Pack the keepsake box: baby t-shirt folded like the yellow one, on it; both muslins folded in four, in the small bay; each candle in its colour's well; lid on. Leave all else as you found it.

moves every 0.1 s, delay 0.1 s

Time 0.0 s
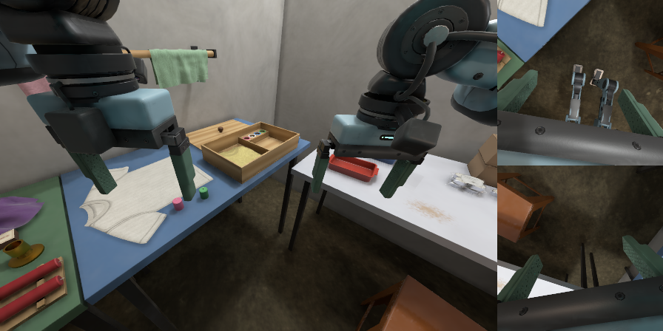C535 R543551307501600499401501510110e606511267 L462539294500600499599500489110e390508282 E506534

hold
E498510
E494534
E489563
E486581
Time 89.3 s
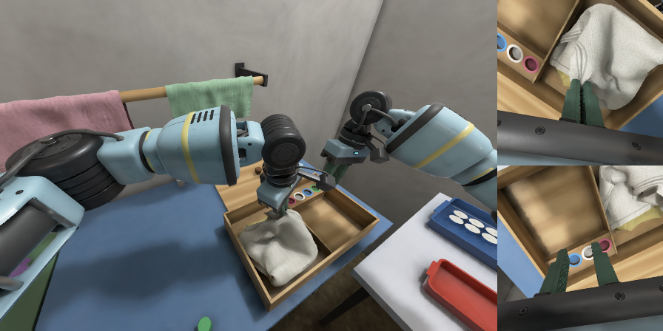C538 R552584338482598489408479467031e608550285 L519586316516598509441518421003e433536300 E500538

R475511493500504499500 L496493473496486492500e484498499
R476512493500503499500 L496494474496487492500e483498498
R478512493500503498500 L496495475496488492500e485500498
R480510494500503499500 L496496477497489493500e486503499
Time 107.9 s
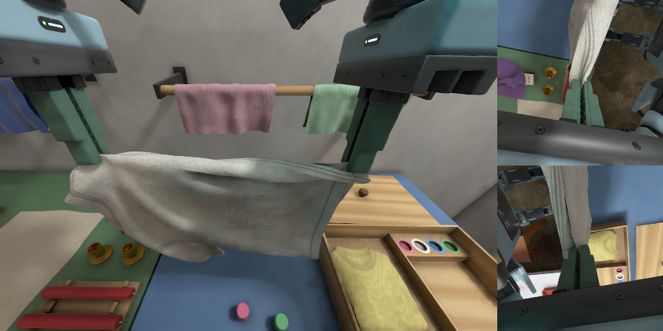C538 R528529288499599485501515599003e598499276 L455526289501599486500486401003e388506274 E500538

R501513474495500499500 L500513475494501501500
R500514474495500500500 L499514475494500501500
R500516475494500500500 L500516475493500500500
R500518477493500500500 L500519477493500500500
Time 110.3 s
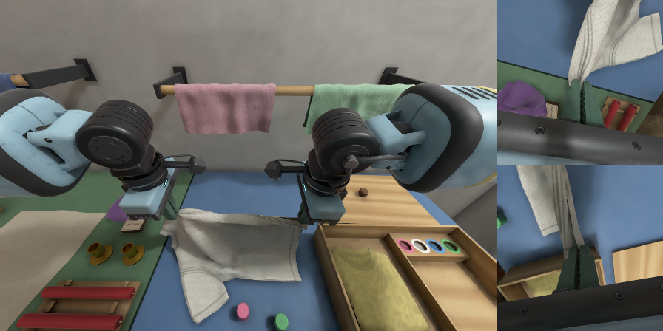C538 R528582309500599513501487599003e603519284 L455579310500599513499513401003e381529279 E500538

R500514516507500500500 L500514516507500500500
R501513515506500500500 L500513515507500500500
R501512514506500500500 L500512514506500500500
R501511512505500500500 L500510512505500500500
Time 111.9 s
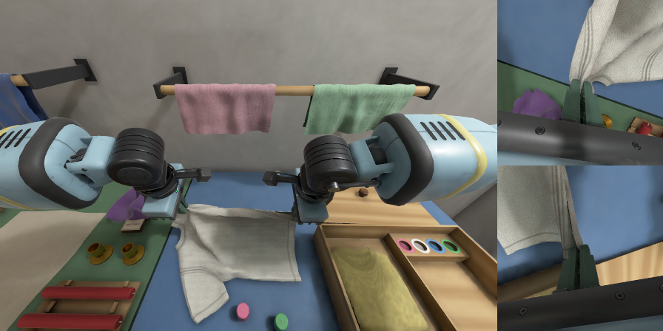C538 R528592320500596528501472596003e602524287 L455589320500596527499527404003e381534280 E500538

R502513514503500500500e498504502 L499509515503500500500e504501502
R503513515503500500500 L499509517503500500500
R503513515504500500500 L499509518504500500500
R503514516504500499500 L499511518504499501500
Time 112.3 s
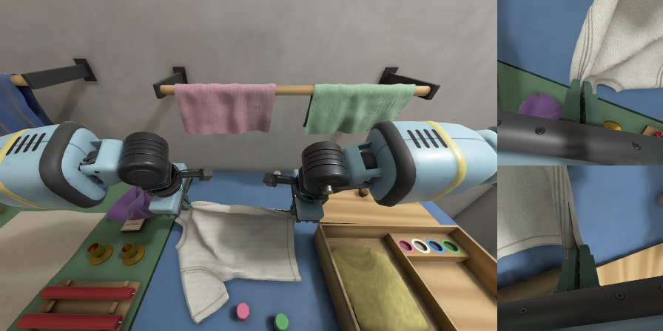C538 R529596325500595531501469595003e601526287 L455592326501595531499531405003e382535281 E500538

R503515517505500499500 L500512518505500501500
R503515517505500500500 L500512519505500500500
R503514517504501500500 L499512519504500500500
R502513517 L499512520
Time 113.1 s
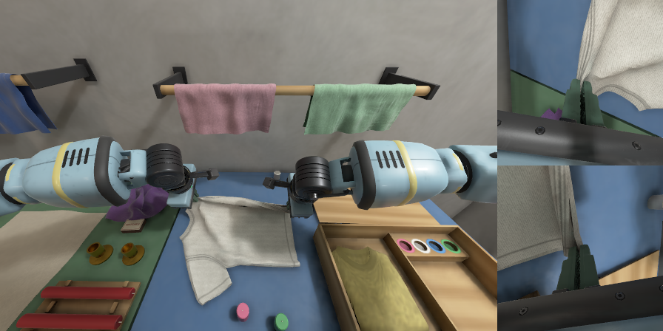C538 R530608338500592540501460592003e599534290 L455602342501592539499539408003e386542284 E500538

R501509498503500500500 L499515496504499500500
R501508497504500499500 L499515493503500501500e497505498
R501507496504500499500 L499514492503500501500e497504498
R501506495503500500500e500500500 L499511492504500500500e496505497
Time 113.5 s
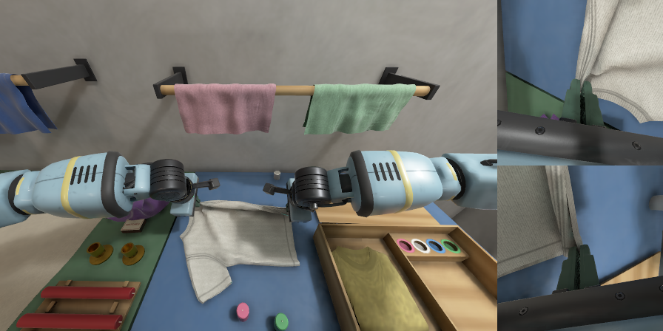C538 R531612338500589545501455589003e599537290 L455609340500590545499545410003e385546284 E500538

R501504495503500500500 L499509491503500500500
R501503495503500499500 L499507491503500500500
R501503495503501499500 L499506491
R501502496 L499505492502499500500
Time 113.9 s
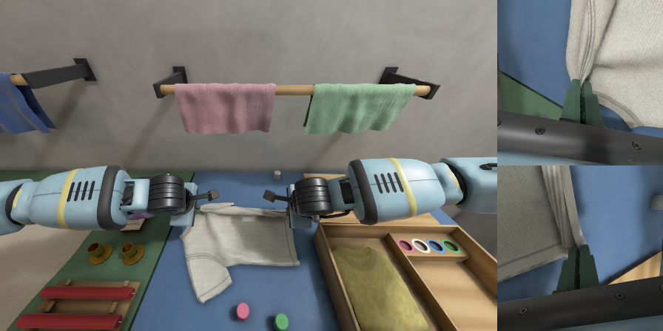C538 R531614336500587549500451587003e599537290 L455613336501587549499549413003e383548283 E500538

R501501497501500500500
L499501498
hold
hold
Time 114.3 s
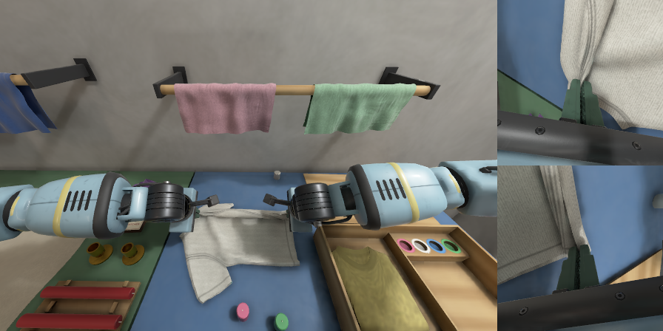C538 R531614335500587550501450587003e600537290 L455614335501587550499550413003e383548282 E500538

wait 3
R501499502496501500500 L499499503497500501500
R501498504491501500500 L499498506493500501500
R501498507487500499500 L499497509490500500500
R501499507485500499500 L499498510488500500500
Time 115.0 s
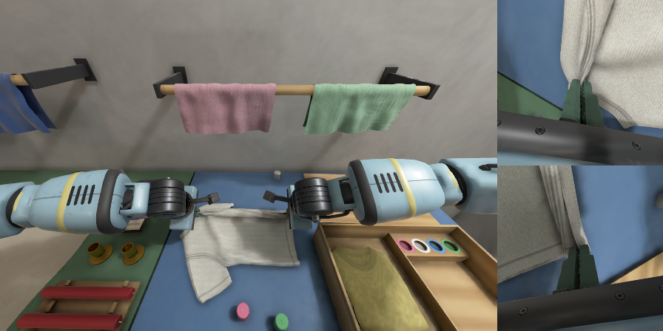C538 R531614336500591542501458591003e598536291 L455614336500590544499544410003e385547284 E500538

R501500507484500500500 L499499511487500501500
R501500508483500501500 L499500511486499501500
R501502508483500500500 L500502511486499500500
R500503507484500500500 L499503510487500500500
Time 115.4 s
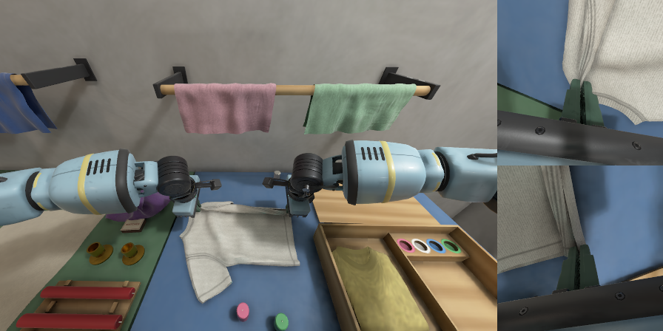C538 R531614339500597523501477597003e596536292 L455613340500596528499528404003e389546287 E500538

R500504505486500500500 L499505508489500501500
R500503503488500500511 L499505506491500500511e513499507
R501502502493500500500 L500503504495500500500
R500500501498500500513 L500500502498500500514
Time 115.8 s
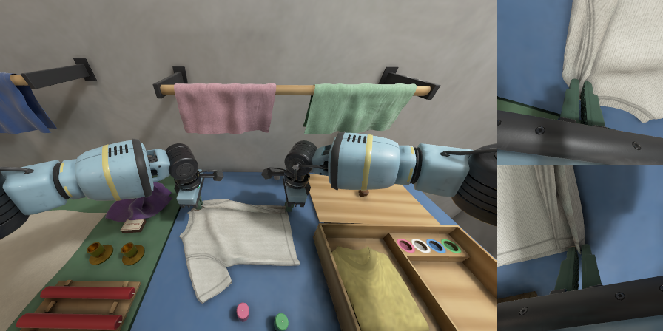C538 R531616342500600501501499600014e589540295 L455616344500599511499511401014e395547290 E500538

L501499501
R499497500 L500498503501500500500
R500496500502500500500 L500497504503500500500
R500494500505500500500 L500495503504500500500
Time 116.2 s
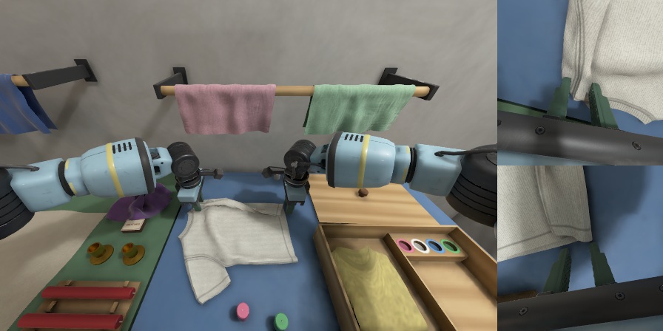C538 R531615342500600500501500600026e589540295 L455615345500599511499511401026e396547291 E500538

R500493499507500500500 L502492502506500500500
R500491499508500500500 L503490501507500500500
R500489499508500500500 L503490501508500500500
R500489497507500500503 L503489501509500500503
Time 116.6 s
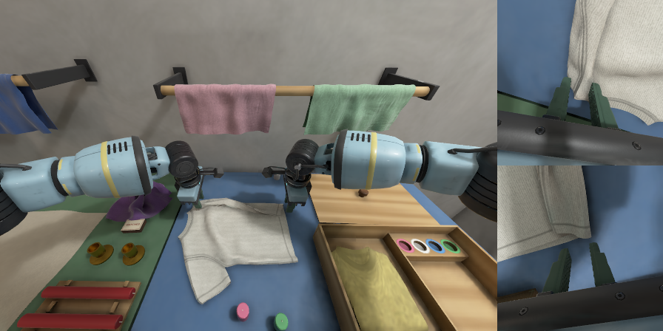C538 R531612342500600509501491600026e592537294 L456612346500598519499519402026e394545290 E500538

R499489493505500500500e506487496 L506487499509500500500
R498489489504500500500e505487496 L510487498509500500500
R497489488504500500500e506491496 L511488498508500500500
R498491490503500500500 L510490498507500499500
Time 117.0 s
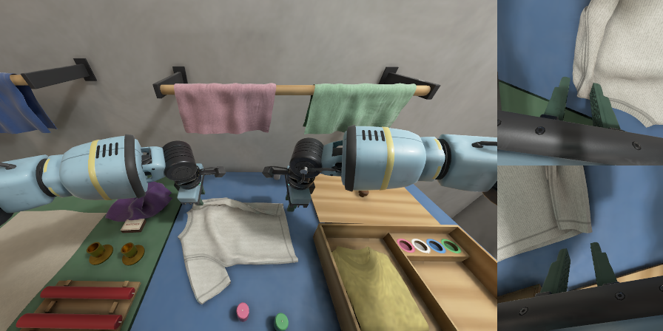C538 R530607338500598519501481598029e596532292 L459606346500594533499533406029e392542289 E500538

R499496493 L505495498
L501498500
hold
hold
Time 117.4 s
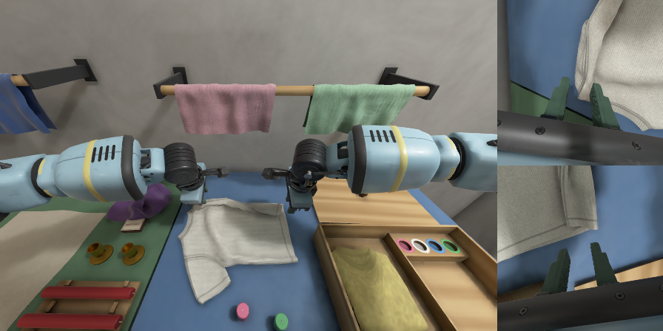C538 R530605336500598521501479598029e596531291 L461604345501593537499537407029e392542289 E500538

L504503502496500500500
L507507505492500501503
L509510507488500501500
L509511507486500500500
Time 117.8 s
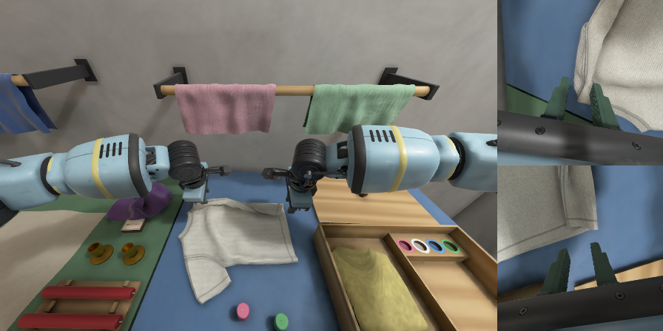C538 R530605336500598521501479598029e596531291 L463606347500595530499530405032e398543292 E500538

L508512506485500500500
L506513505485500500500
L505513504485500500500
L503513503486500500500
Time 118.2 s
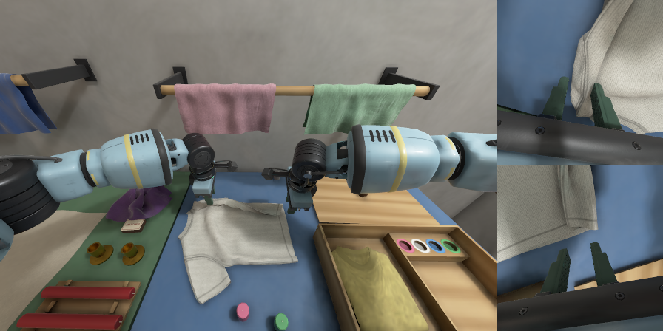C538 R530605336500598520501480598029e596531291 L466611349500600508499508400032e408547296 E500538

L502512501491500500500e517505505
L500511500496500500500
L499509500498500500500
L500508500
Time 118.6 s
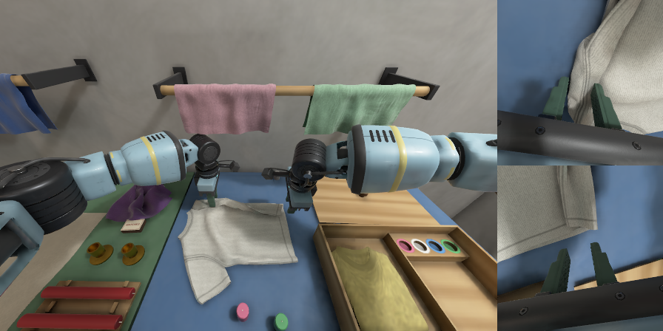C538 R530605336500598521501479598029e596531291 L466616350500600496499496400032e413549297 E500538

hold
L500503500
hold
hold
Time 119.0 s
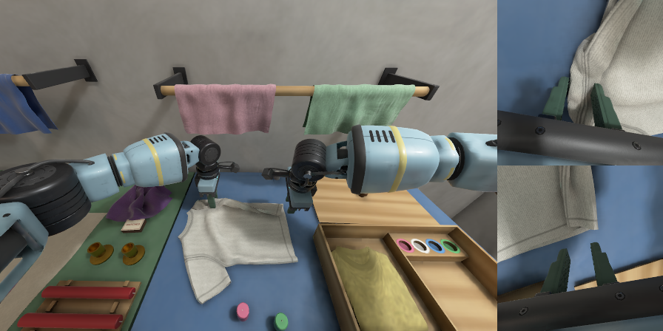C538 R530605336500598521501479598029e596531291 L466617350500600495499495400032e414550297 E500538

L500503499500500500495
L500502499500500500490
L499502499
L499502499501500500496
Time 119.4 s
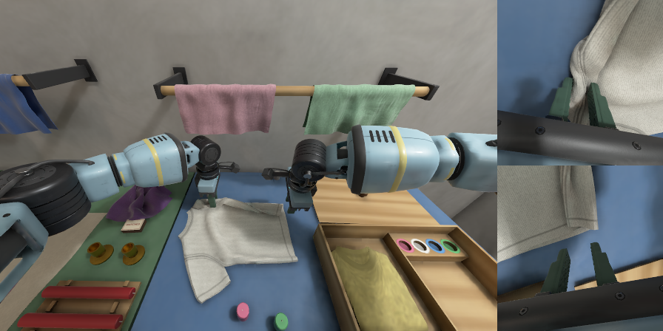C538 R530605336500598521501479598029e596531291 L467617349500600494499494400022e413550297 E500538

L499502498
L499502498500500501495
L500502498
L500503498500500500496
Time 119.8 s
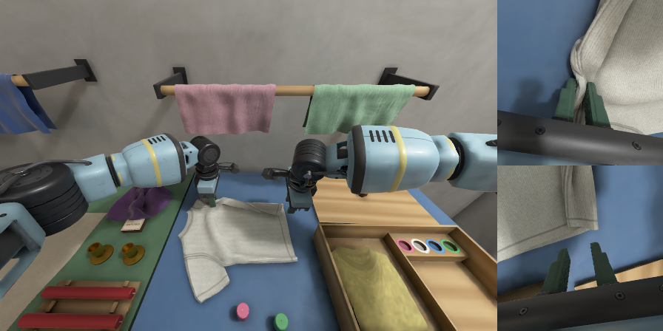C538 R530605336500598521501479598029e596531291 L466617349500600494499494400014e413550297 E500538

hold
L499502498501500500497
hold
L500503497
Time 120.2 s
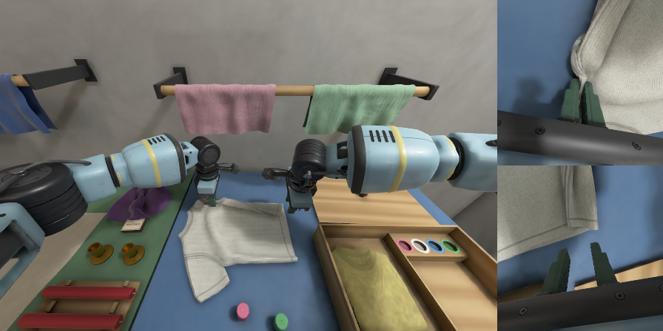C538 R530605336500598521501479598029e596531291 L466617348500600495498495400005e412550297 E500538

hold
L499502497
L499499497503500500500
L499496498508500500500
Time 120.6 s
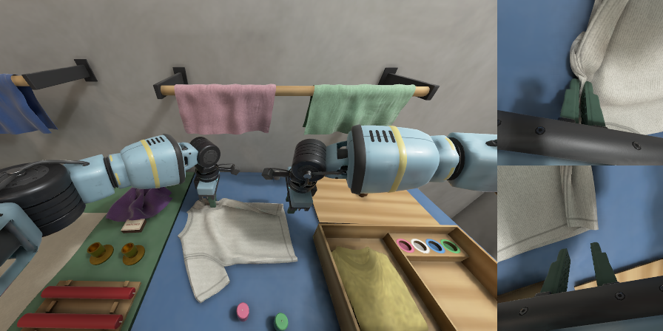C538 R530605336500598520501480598029e596531291 L467617347500600496498496400005e410549296 E500538

L499492498511500500500
L500488498513500500500
L500486499514500500500
L500484499515500500500e484486494
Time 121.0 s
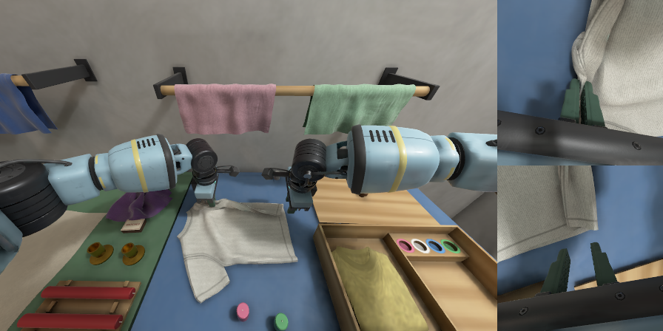C538 R530605336500598520501480598029e596531291 L466614346500600510498510400005e405547295 E500538

L500481499515500499500
L501479499515500499500
L501477500516500500500
L500478501515500500500
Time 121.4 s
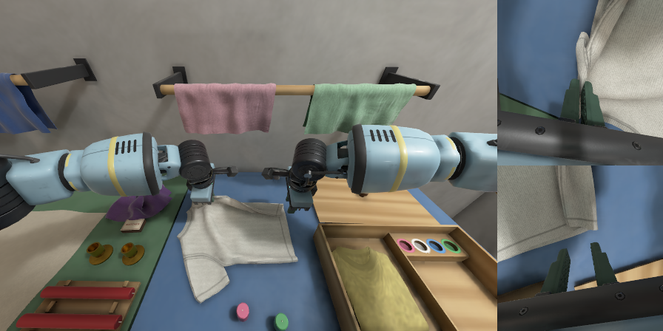C538 R530605336500598520501480598029e596531291 L466605346501594535499535406005e397540291 E500538

L500479501513500500500
L500481500512500500500
L500484500511500500500
L500486500509500500500e496492497
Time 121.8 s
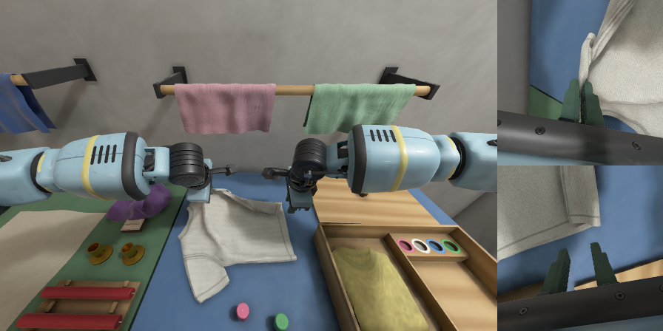C538 R530605336500598520501480598029e596531291 L467596346501585552499552415005e394538289 E500538

L500488500507500500500
L500490500506500500500
L500495500504500500500
L500497500
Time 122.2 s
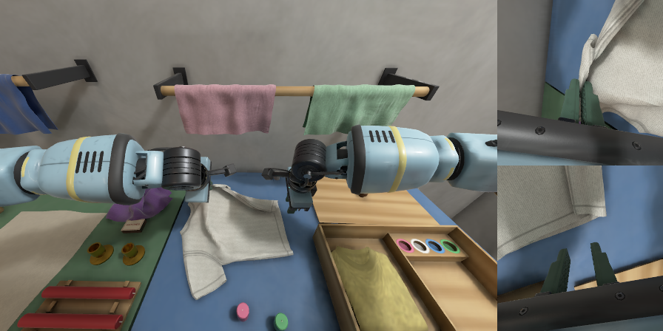C538 R530605336500598520501480598029e596531291 L466592346501579561499561421005e393536289 E500538

hold
hold
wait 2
L500502498
L500504495499500500500
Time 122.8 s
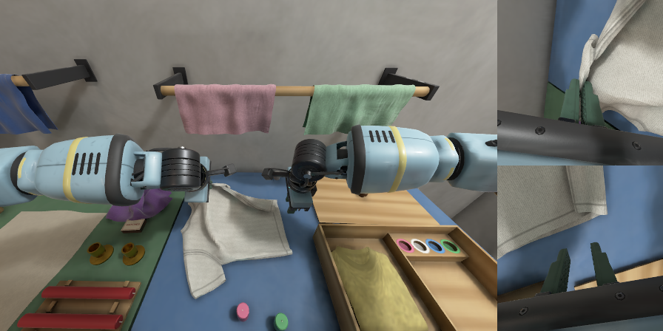C538 R530605336500598520501480598029e596531291 L466591346501579562499562421005e393536289 E500538

L500506492
L500506491498499500500
L500507490
L500507489498500500500
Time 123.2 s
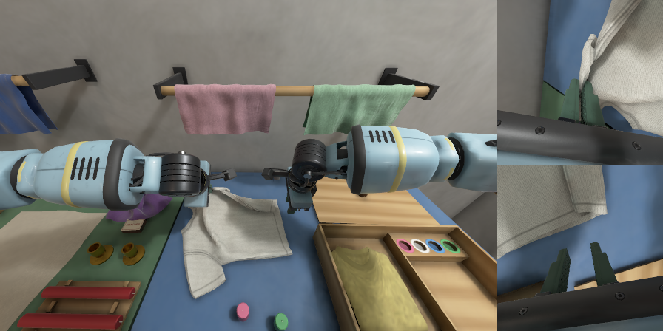C538 R530605336500598520501480598029e596531291 L466593343500580560499560420005e392537288 E500538

L499509487
L499509487498500500500
L500510485498500500500
L500510484498500500500
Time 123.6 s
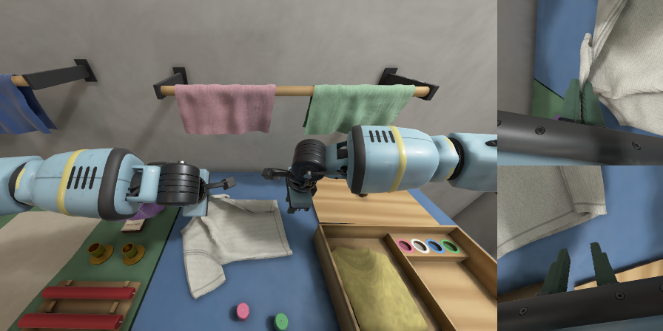C538 R530605336500598520501480598029e596531291 L466597338500581558499558419005e391539288 E500538

L500512486498500500500
L500513489498500500500
L500513490498500500500e499504500
L500513492498500500500e499503500
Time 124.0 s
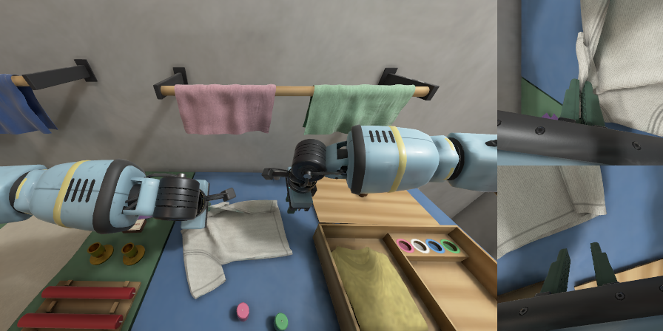C538 R530605336500598520501480598029e596531291 L466602331500583555499555417005e391542288 E500538

L500513495498500500500e501504501
L500513496497500500500
L500512498497500500500
L501510501497500500500
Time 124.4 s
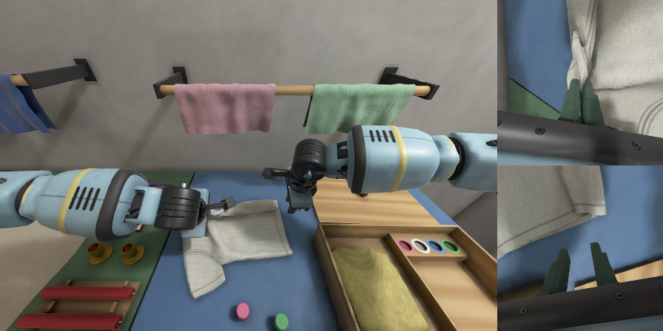C538 R530605336500598520501480598029e596531291 L466608329500585552499552415005e391543288 E500538

L500509502497500500500
L500508503497500500500
L500508503497500500500
L500507503497500500500
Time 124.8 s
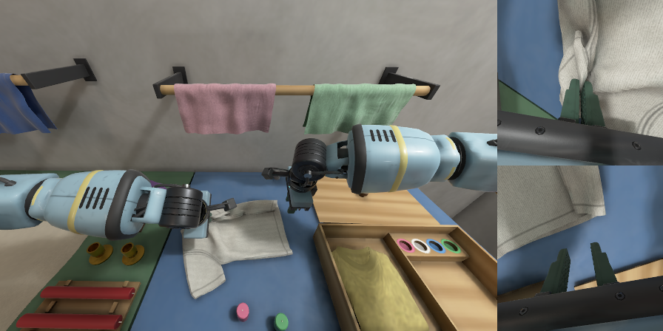C538 R530605336500598520501480598029e596531291 L466611329500587549499549413005e392545288 E500538

hold
hold
hold
hold
hold
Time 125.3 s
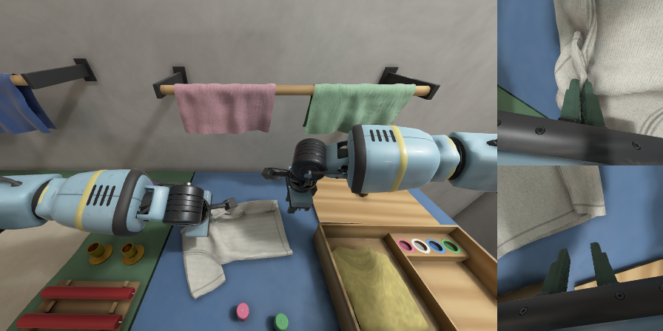C538 R530605336500598520501480598029e596531291 L466613330500588547499547412005e392545289 E500538

hold
L500500500500500500509
L500500499500500500521
L500499498499500500500
L500497497498500500500
L500493497496500500500
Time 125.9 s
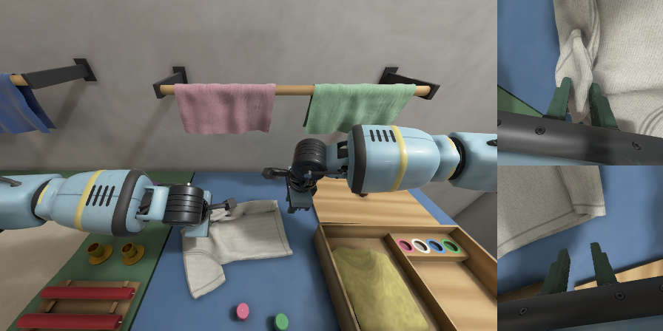C538 R530605336500598520501480598029e596531291 L466612330500589546499546411026e392545289 E500538

L500490497495500500500
L500489499493500500500
L500489500492500500500
L501490503491500500500
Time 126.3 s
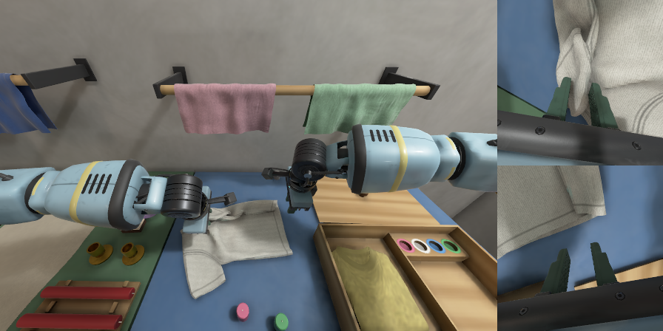C538 R530605336500598520501480598029e596531291 L466608329500592538499538408026e392542289 E500538

L501492506490500500503
L502494514490500500500
L503495521491500500500e516495508
L504497523492500500500
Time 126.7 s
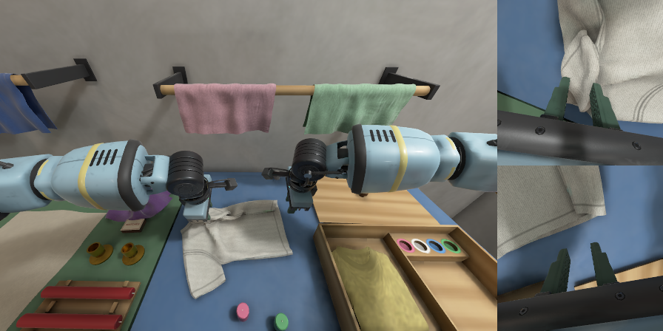C538 R530605336500598521501479598029e596531291 L467605333500597524499524403029e396540291 E500538

L504498521494500500500
L502500513
hold
hold
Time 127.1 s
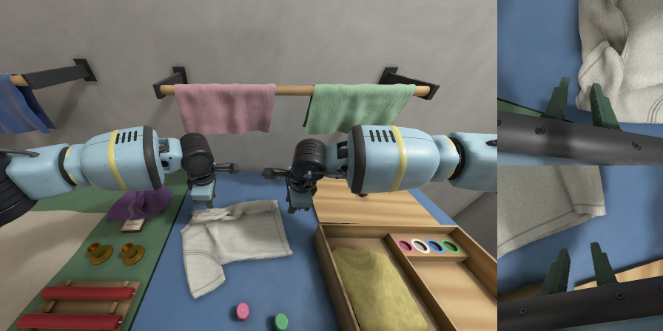C538 R530605336500598520501480598029e596531291 L468604340500598517499517402029e400540293 E500538

L500500500500500500500
L500500500
L500501500499500500506
L498504499498500500500
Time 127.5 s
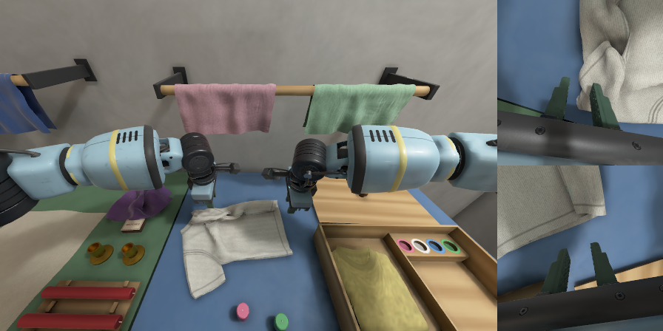C538 R530605336500598520501480598029e596531291 L468604340500598517499517402029e401540293 E500538

L497507499496500500506
L497510499493500500500
L497512499492500500503
L498514499492500500500
